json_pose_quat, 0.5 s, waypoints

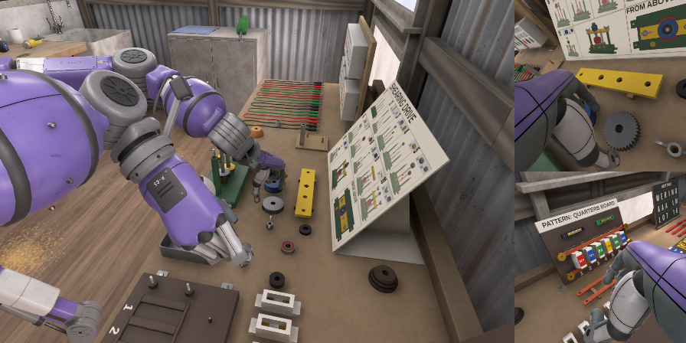R 603 -156 239, 54 18 -82, 31 -95 0, 25, tips 16 19 106, 16 74 108, 6 44 74, -10 40 66. L 674 173 44, -1 0 -100, -81 -59 1, 44, tips 15 -7 124, 15 -87 125, 6 -43 74, -10 -40 66. Base. Camera 606 -421 529, 5 82 -58, 100 -6 0
{"right": {"position": [0.603, -0.156, 0.239], "rotation": [0.047, -0.943, -0.152, -0.293], "gripper": 0.025, "thumb": [0.016, 0.019, 0.106], "index": [0.016, 0.074, 0.108], "middle": [0.006, 0.044, 0.074], "ring": [-0.010, 0.040, 0.066]}, "left": {"position": [0.674, 0.173, 0.044], "rotation": [0.003, 0.892, -0.452, -0.003], "gripper": 0.044, "thumb": [0.015, -0.007, 0.124], "index": [0.015, -0.087, 0.125], "middle": [0.006, -0.043, 0.074], "ring": [-0.010, -0.040, 0.066]}, "base": [0.000, 0.000, 0.000]}

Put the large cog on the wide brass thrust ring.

{"right": {"position": [0.602, -0.156, 0.239], "thumb": [0.016, 0.018, 0.106], "index": [0.017, 0.073, 0.108]}, "left": {"position": [0.683, 0.160, 0.018], "rotation": [0.002, 0.892, -0.453, -0.002], "gripper": 0.033, "thumb": [0.015, -0.013, 0.124], "index": [0.015, -0.081, 0.125]}}
